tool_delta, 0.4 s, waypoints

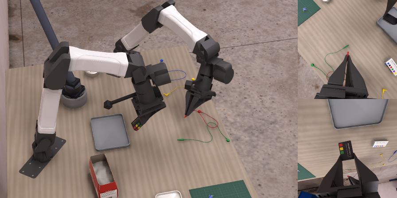R -27 1205 1257, 21 96 16, -32 -9 94, 34. L 139 1211 1295, -27 86 -43, -76 8 64, 5. Camera 1311, 0 66 75, 100 0 0

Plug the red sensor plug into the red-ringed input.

R493505497545520452490 L514494481499502504495
